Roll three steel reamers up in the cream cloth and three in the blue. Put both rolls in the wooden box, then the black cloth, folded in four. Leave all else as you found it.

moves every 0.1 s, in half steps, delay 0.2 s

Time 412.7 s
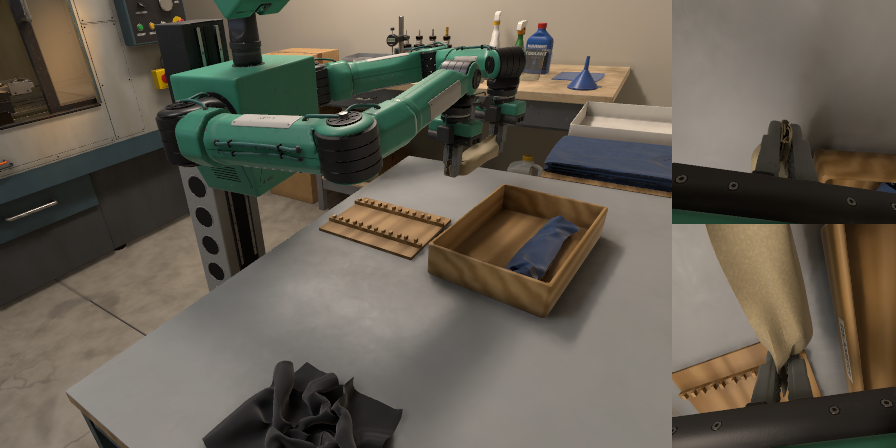C529 R562602486500600500568500427008e499559418 L598603521500600501568500427008e574558610

R501494428500496500500 L495496427498496500500
R502494430500496498500 L496494429500496500500
R501494428500494498500 L494494430500496498500
R501494428 L493494428498496499500
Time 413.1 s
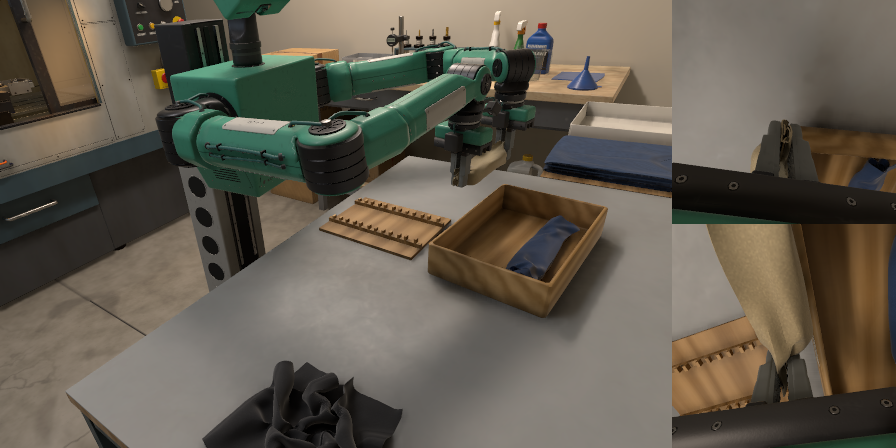C529 R563602471500600499570499428008e493559410 L598603506500600501570501429008e576557596

R501494428502496500500 L495494427498496500500
R502494430502496500500 L496494429500496500500
R501494428500496498500 L496494429500496500500e496492423
R501494428500496498500 L496494429498496500500
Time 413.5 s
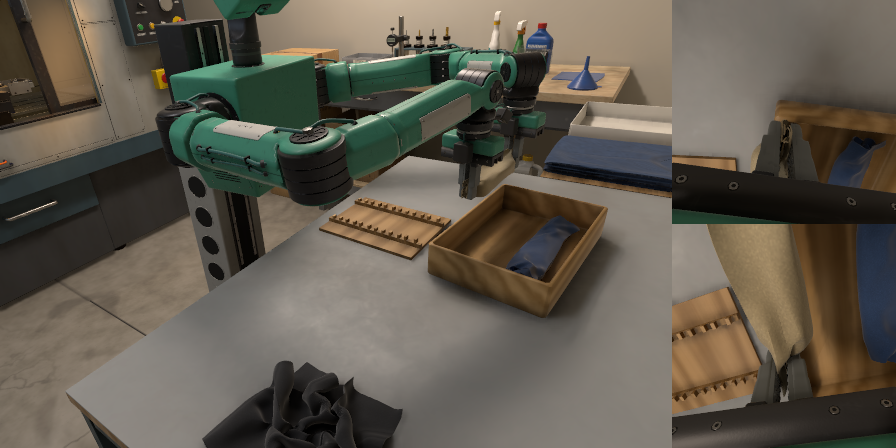C529 R564602455500600500572500431008e487560403 L598603491500600501572500431008e577557582

R502494430500496500500 L494496432498496499500
R501500436500496500500 L493504438498496499500
R500508447500496498500 L495510446498496500500
R499520461 L496520458
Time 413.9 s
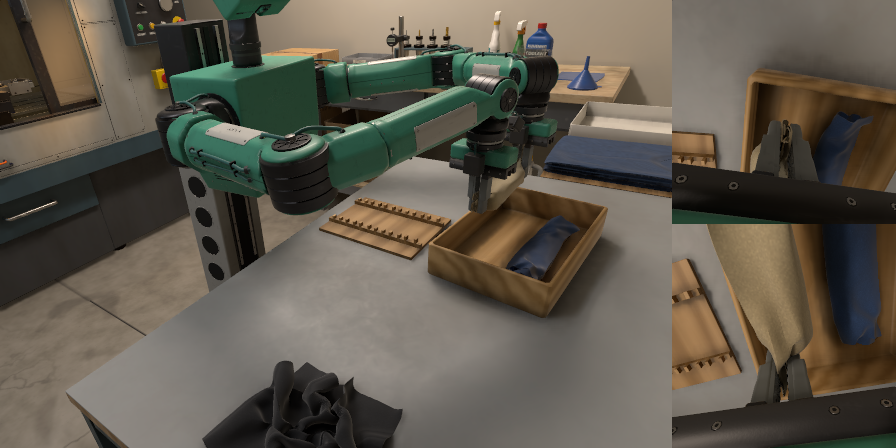C529 R565602439499600500574500432008e481560398 L597604477501600501574500433008e575557568

R498528474 L495528470
R497536486 L494536485
R497540495 L496540491
R498542500 L497542497e499518488
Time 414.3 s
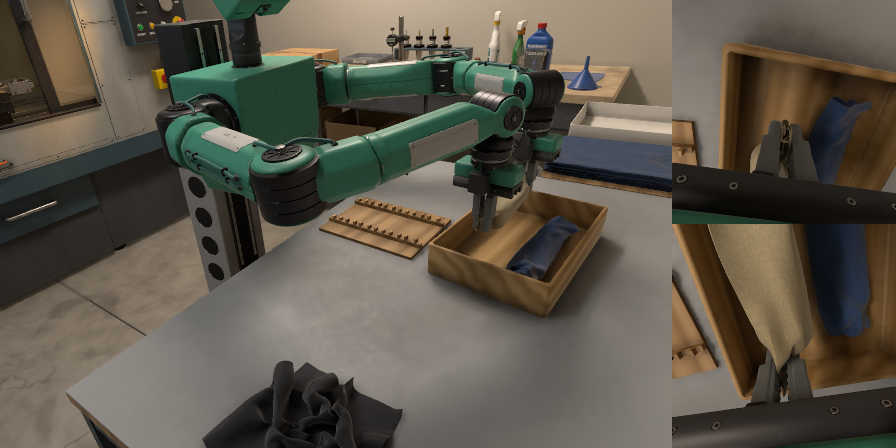C529 R564610432500600500574500433008e478564396 L597612470500600500575500433008e574560561

R499542502 L498542499
R499538502 L496538501
R499530504 L496532501
R499518504 L499520502
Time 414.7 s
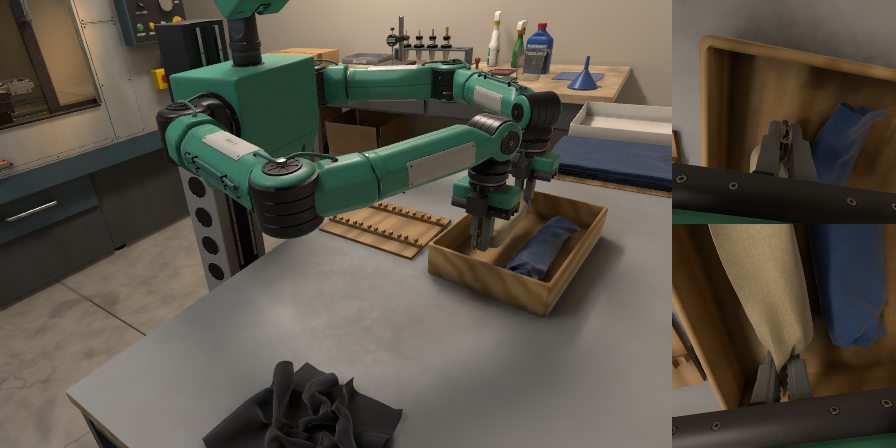C529 R564619432500600499574500433008e478568395 L596620469500600500575500433008e574564560

R499510504 L499510502
hold
R499496502500498500500
L498496500
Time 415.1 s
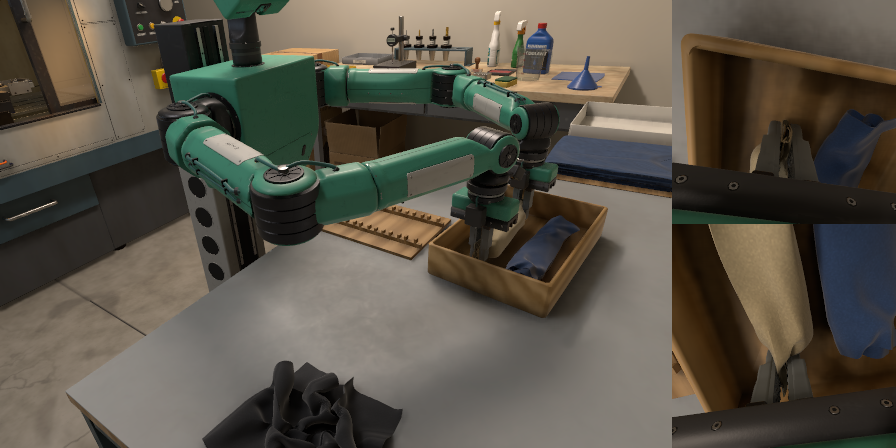C529 R564622432500600499574500433008e477570395 L597624470500600500575500433008e574566561

R500496502
hold
hold
hold
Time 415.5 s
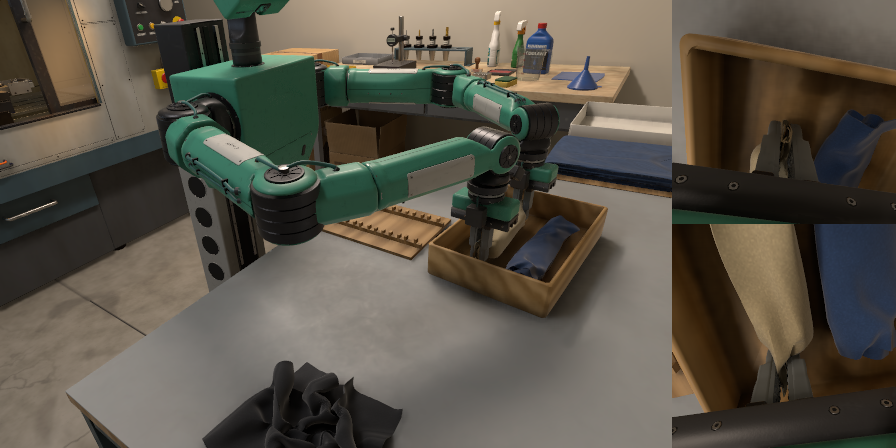C529 R564622432500600499575500434008e478570395 L597624469500600500575500433008e574566561

R499498502 L496498501
R499500502 L496500501
R499502502 L496502501
R499504502 L498504500
R499506502 L498506500
R499506502 L496506501
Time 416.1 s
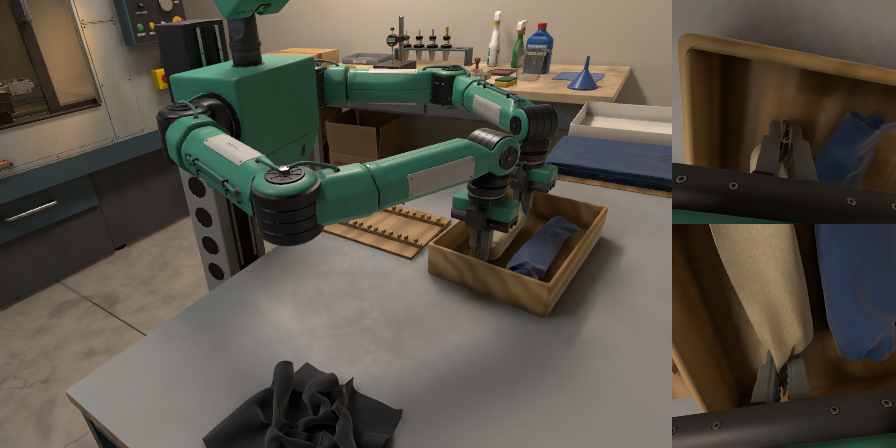C529 R564623432500600499575500434008e478571395 L597625470500600500575500433008e574567561

R499504502 L496504501
R499504502 L496504501
R499504502 L498504500
R499504502 L498506500
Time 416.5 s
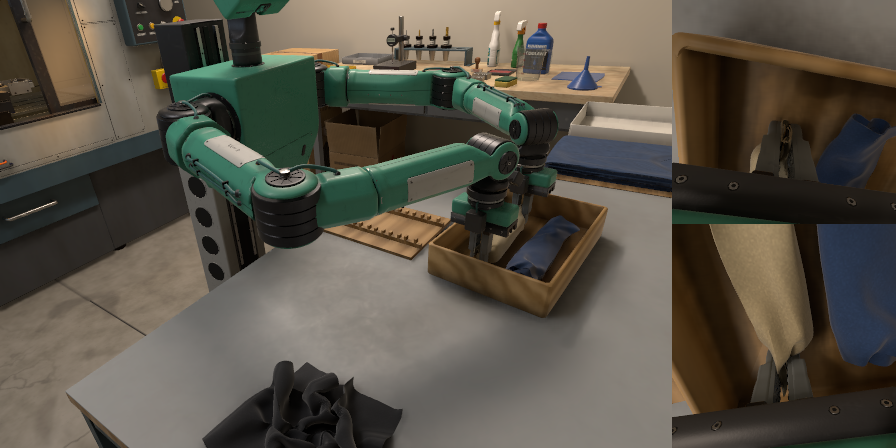C529 R564625432500600499575500434008e478572395 L597627470500600500575500433008e574568561

R499504502 L498506500
R499502502
R499502502
L496498501
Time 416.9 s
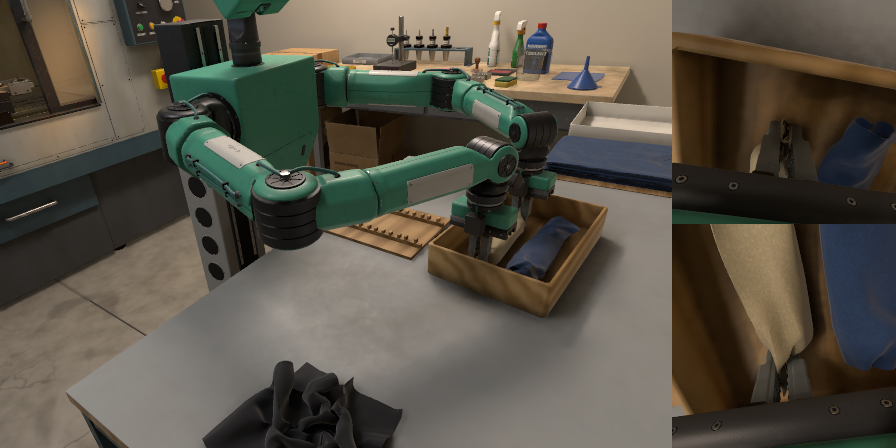C529 R564627432500600499575500434008e478572395 L597629470500600500575500433008e574569560

R498498500 L498498500
R499498502
hold
hold
hold
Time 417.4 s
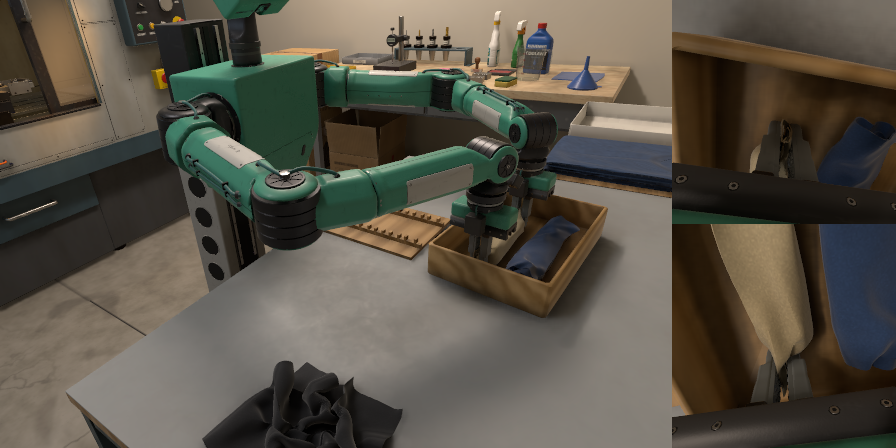C529 R564627432500600499575500434008e478572395 L597629470500600500575500433008e574569560

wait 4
R499498502500500500510 L496498501500498500510
R499498502500500500503 L496498501500498500503
R499498502500500500510 L498498500500500500510
hold
hold
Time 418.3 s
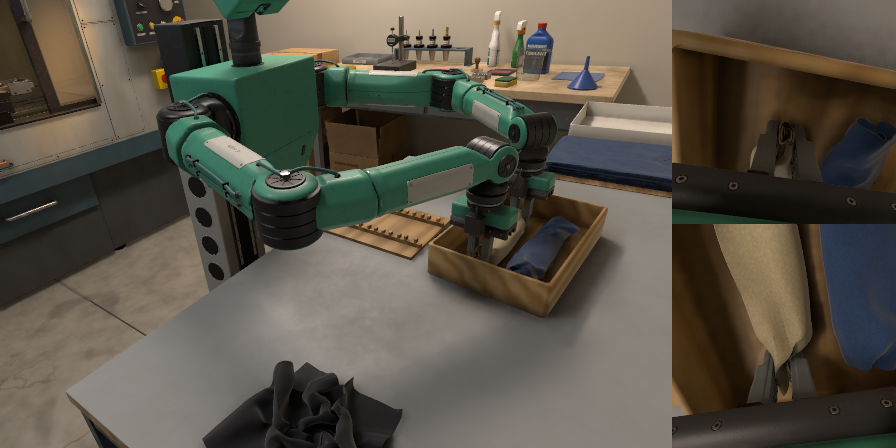C529 R564627432500600500575500433023e478572395 L596629469500600500575500434023e574569560

hold
R500498502500500498512 L499498502500500500512
hold
R498498500500500500510 L499496502500500500510
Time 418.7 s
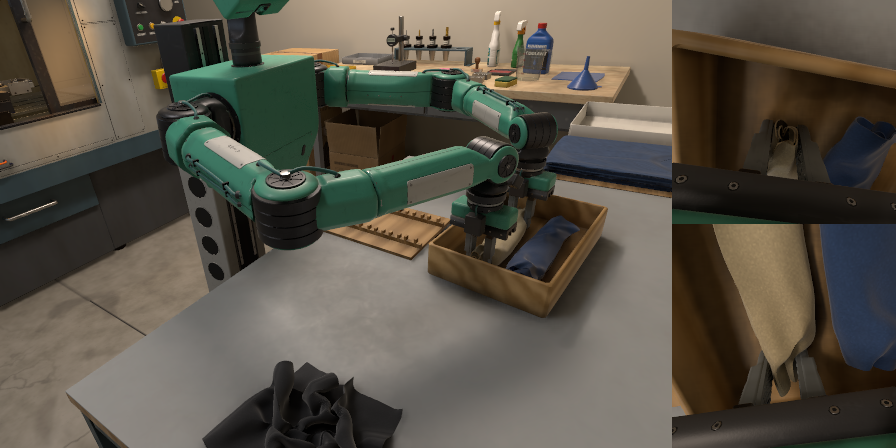C529 R564627432500600499575499433035e478572395 L596629469500600500575500434035e574569560

R498492500 L498492500
R498484500500500500506 L498484500500500498506
R498468500 L499468502
R498452500500500500504 L499452502500500500504
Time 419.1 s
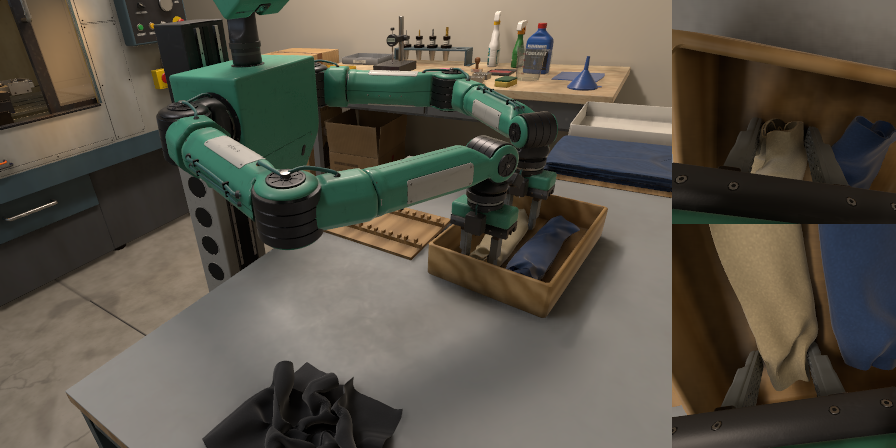C529 R564625432500600500575500433051e478572395 L596627469501600500575500434051e574568560

R499440502 L498440500
R499436502500500500505 L496436501500500500504
R498436500 L497436503
R498444500 L499444502
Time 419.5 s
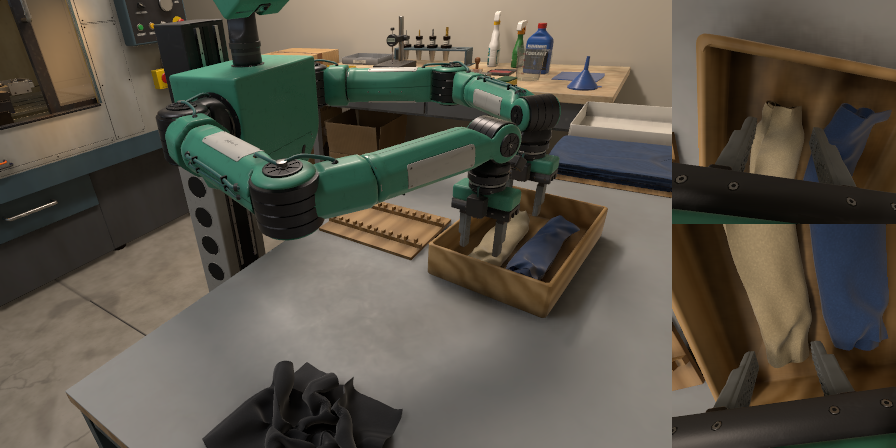C529 R564614432500600500575499433060e478566395 L596616469501600500575500434059e574563560

R499456502 L498456500e496474493
R499472502 L498472500
R500486500
L499496502500500500503
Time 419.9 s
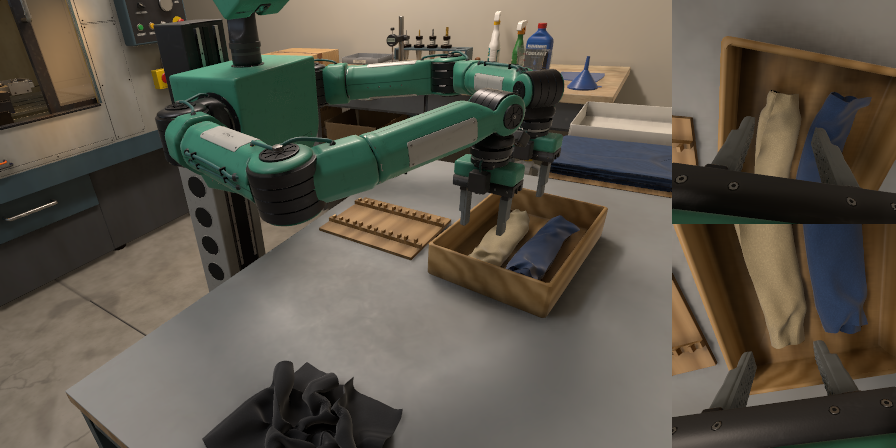C529 R564604432500600500575500434060e478562396 L596606469501600500575500434059e574558560

L499498502
hold
hold
hold
hold
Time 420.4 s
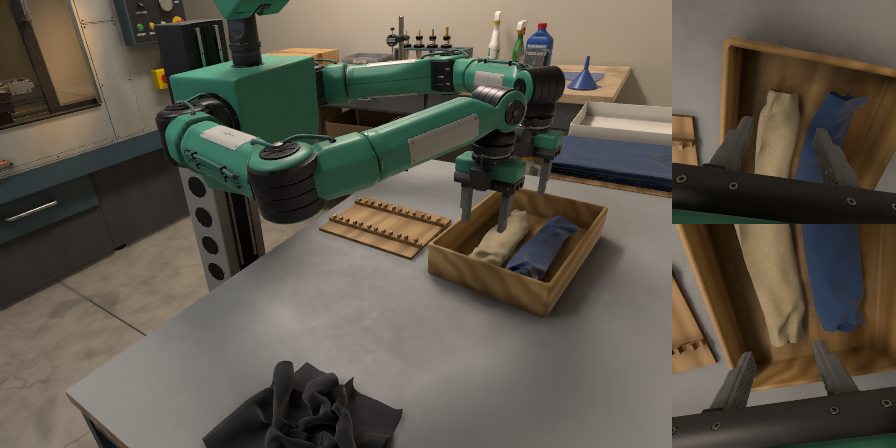C529 R564604432500600500575500434060e478562396 L596606469501600500575500434062e574558560

hold
R499498502 L499500502
R499498504
L499498504
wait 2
L498498500
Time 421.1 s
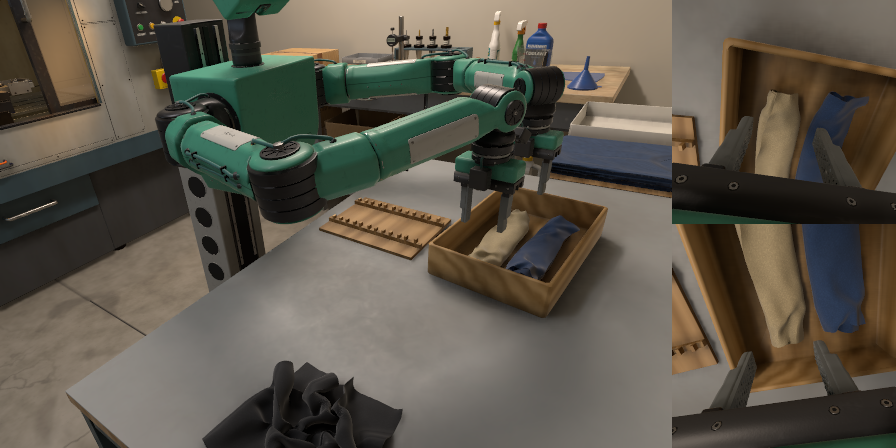C529 R564604432500600500575500434060e479562396 L597606470501600500575500434062e574558560

B500495500
B499486500
B498476500
L493496496500500500500 B497466500
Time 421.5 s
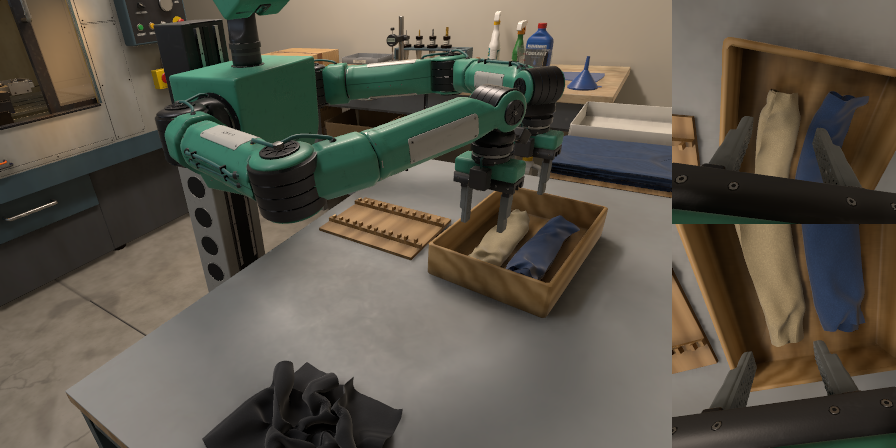C529 R563604430500600499575500434060e477562394 L595607467501600500575500434062e573558558

B496457500
L498498499 B495449500
B495444500
B494438501
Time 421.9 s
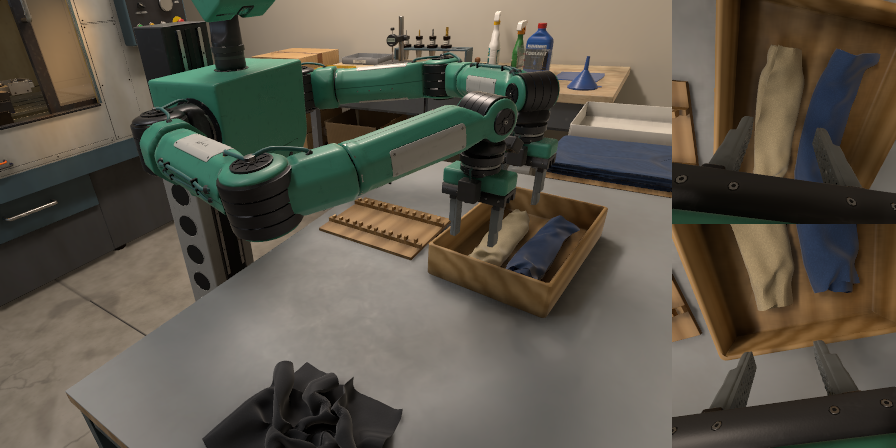C529 R551604413500600499575500433060e467562379 L584606450500600500575500434062e563558543

B494435501
B494432500
B494432500
B494433500
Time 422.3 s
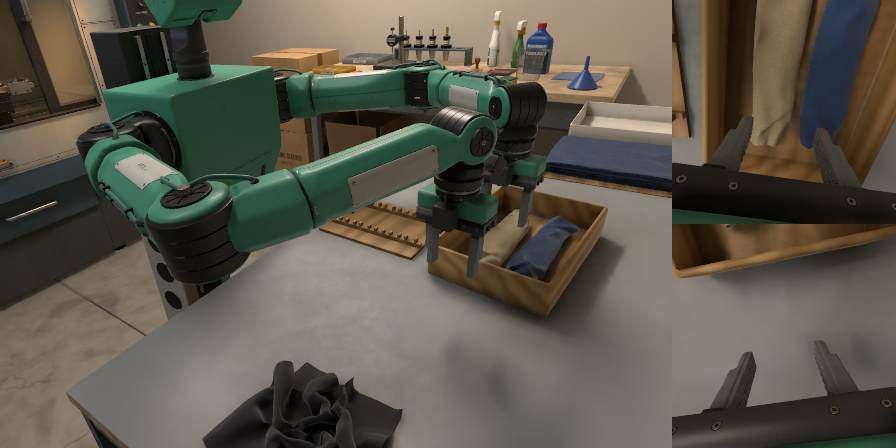C529 R536604389500600500575500434060e452562356 L568606427500600500575500434062e547558520

B494436500
B494438500
B495445500
B496451500
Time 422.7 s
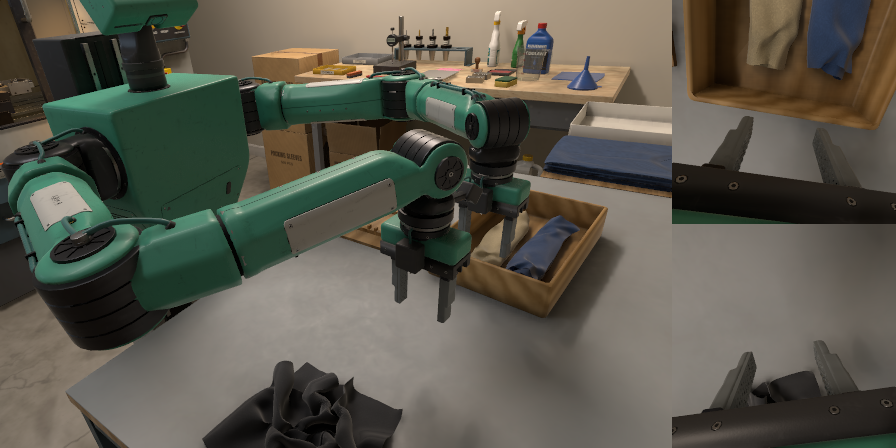C529 R522604369500600500575500434060e436562333 L554606406501600500575500434062e531558497

B497460500
B497468500
B498478500
B499488500
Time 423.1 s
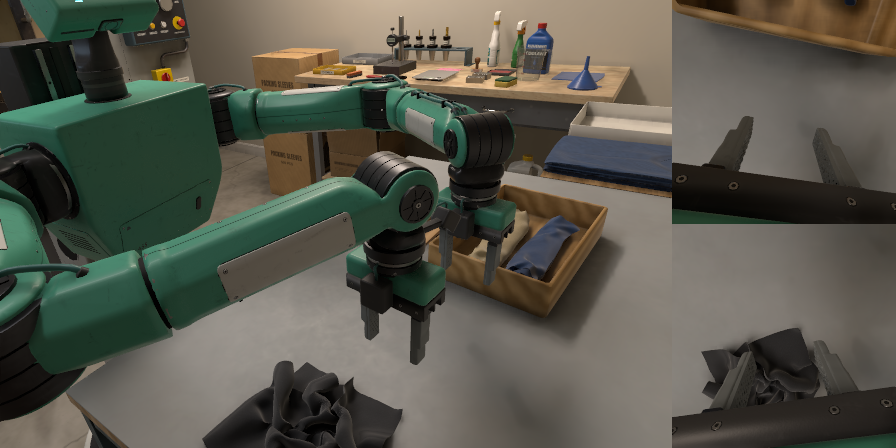C529 R511604353500600500575500434060e427562317 L543606390501600500575500434062e521558482

hold
hold
R499498502
hold
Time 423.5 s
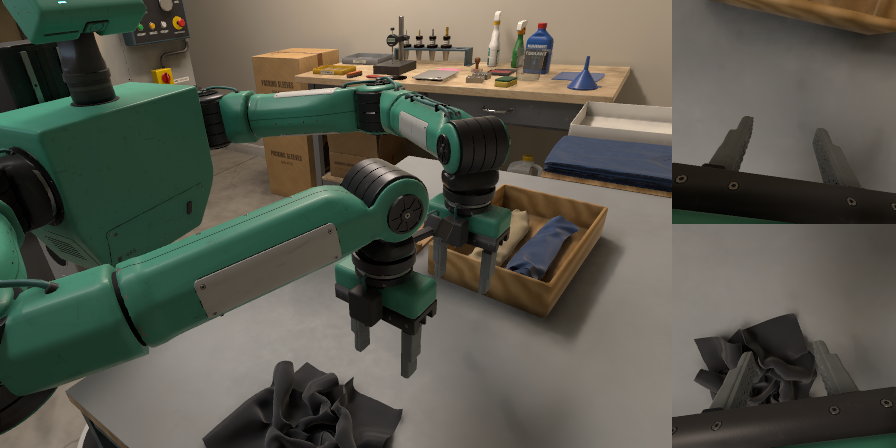C529 R511604352500600500575500434060e425562315 L543606389500600500575500434062e520558480

hold
hold
hold
R493500506 L497500497
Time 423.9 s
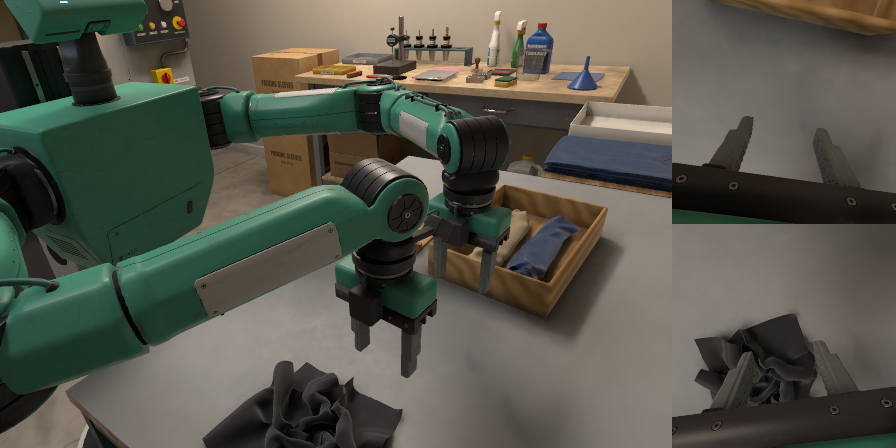C529 R510604351500600500575500434060e425562315 L542606389500600500575500434062e520558479

R488504511500500500495 L493500489
R477510518 L490504476
R469514526500500500494 L487506464500500500497
R461518534500502500500 L483510453
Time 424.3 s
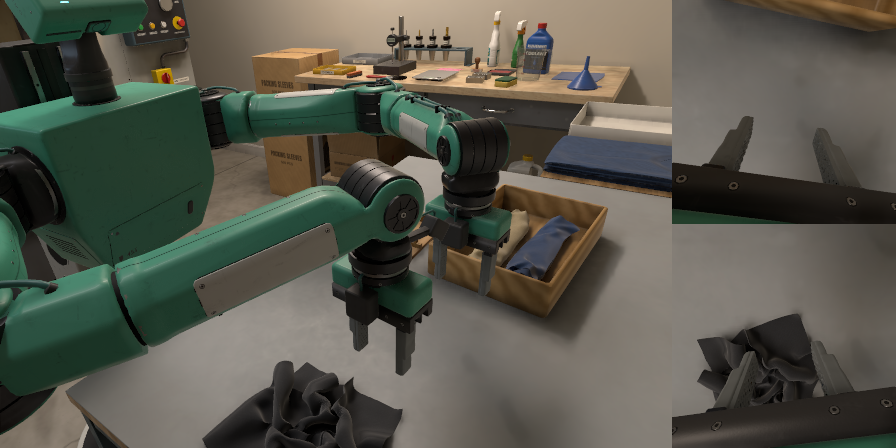C529 R508606353500600500575500434055e424563314 L542607386500600500575500434062e519558477

R455520537500502500493 L479510447500498500496
R454522540 L474512444500496498500
R456522539500500500495 L472512443500494498493
R456522539 L467512440498492500500e471504437
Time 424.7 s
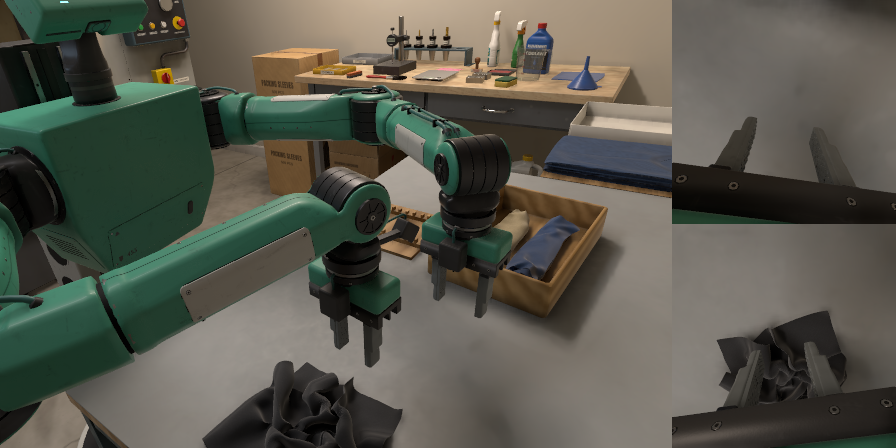C529 R498611362500600499574499433037e420565311 L537610373501600501576500435048e515560465

R457522537502502500497 L463512439498492500493
R460526532 L463512441500492500500
R463528527 L463514441500490500495
R472526519500500502500 L467514446498490500500
